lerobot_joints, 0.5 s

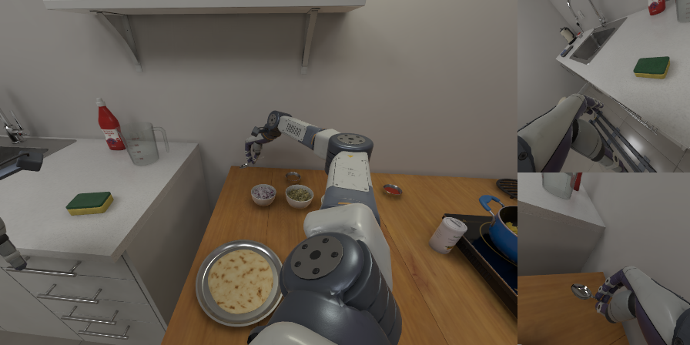R joints 56 88 -58 53 110 -52 -21, 471 -761 897, 7 10 -99, 95 -31 3, 2, tips 15 38 124, 24 55 126, 6 55 125, -10 41 57, -22 41 52. L joints 84 0 -65 77 43 -98 63, 619 -83 1012, 0 0 -100, -100 0 0, 96, tips 15 12 123, 21 -106 124, 4 -106 125, -13 -107 122, -28 -104 102. Torso joints 611. Base. Head -63 33. Camera 90 -79 1343, 38 -75 -55, -89 -46 0
{"right_j1.pos": 55.6, "right_j2.pos": 87.6, "right_j3.pos": -58.3, "right_j4.pos": 53.5, "right_j5.pos": 109.9, "right_j6.pos": -51.8, "right_j7.pos": -21.3, "right_grip.pos": 2, "right_thumb_x.pos": 15.4, "right_thumb_y.pos": 38.0, "right_thumb_z.pos": 124.2, "right_index_x.pos": 23.7, "right_index_y.pos": 54.9, "right_index_z.pos": 125.6, "right_middle_x.pos": 6.2, "right_middle_y.pos": 54.9, "right_middle_z.pos": 125.4, "right_ring_x.pos": -9.7, "right_ring_y.pos": 41.4, "right_ring_z.pos": 57.4, "right_little_x.pos": -21.7, "right_little_y.pos": 40.8, "right_little_z.pos": 52.0, "left_j1.pos": 84.4, "left_j2.pos": 0.4, "left_j3.pos": -65.0, "left_j4.pos": 76.9, "left_j5.pos": 42.6, "left_j6.pos": -98.5, "left_j7.pos": 63.0, "left_grip.pos": 100, "left_thumb_x.pos": 15.1, "left_thumb_y.pos": 12.0, "left_thumb_z.pos": 123.1, "left_index_x.pos": 21.1, "left_index_y.pos": -105.7, "left_index_z.pos": 124.2, "left_middle_x.pos": 4.0, "left_middle_y.pos": -106.2, "left_middle_z.pos": 125.3, "left_ring_x.pos": -12.5, "left_ring_y.pos": -106.9, "left_ring_z.pos": 121.6, "left_little_x.pos": -28.1, "left_little_y.pos": -104.4, "left_little_z.pos": 102.2, "t1.pos": 610.8, "forward.pos": 0.0, "left.pos": 0.0, "turn_left.pos": 0.0, "pan.pos": -62.9, "tilt.pos": 33.1}

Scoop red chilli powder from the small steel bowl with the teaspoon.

{"right_j1.pos": 63.7, "right_j2.pos": 81.9, "right_j3.pos": -54.6, "right_j4.pos": 71.0, "right_j5.pos": 70.0, "right_j6.pos": -59.6, "right_j7.pos": 19.4, "right_grip.pos": 0, "right_thumb_x.pos": 16.2, "right_thumb_y.pos": 46.7, "right_thumb_z.pos": 121.8, "right_index_x.pos": 23.0, "right_index_y.pos": 51.5, "right_index_z.pos": 124.2, "right_middle_x.pos": 5.7, "right_middle_y.pos": 51.2, "right_middle_z.pos": 124.0, "right_ring_x.pos": -10.2, "right_ring_y.pos": 41.9, "right_ring_z.pos": 56.9, "right_little_x.pos": -21.6, "right_little_y.pos": 41.3, "right_little_z.pos": 51.5, "left_j1.pos": 84.4, "left_j2.pos": 0.4, "left_j3.pos": -64.9, "left_j4.pos": 77.0, "left_j5.pos": 42.6, "left_j6.pos": -98.5, "left_j7.pos": 63.0, "left_grip.pos": 100, "left_thumb_x.pos": 15.1, "left_thumb_y.pos": 12.0, "left_thumb_z.pos": 123.1, "left_index_x.pos": 21.1, "left_index_y.pos": -105.7, "left_index_z.pos": 124.2, "left_middle_x.pos": 4.0, "left_middle_y.pos": -106.2, "left_middle_z.pos": 125.3, "left_ring_x.pos": -12.5, "left_ring_y.pos": -106.9, "left_ring_z.pos": 121.6, "left_little_x.pos": -28.1, "left_little_y.pos": -104.4, "left_little_z.pos": 102.2, "t1.pos": 610.8, "forward.pos": 0.0, "left.pos": 0.1, "turn_left.pos": 0.0, "pan.pos": -62.9, "tilt.pos": 33.1}
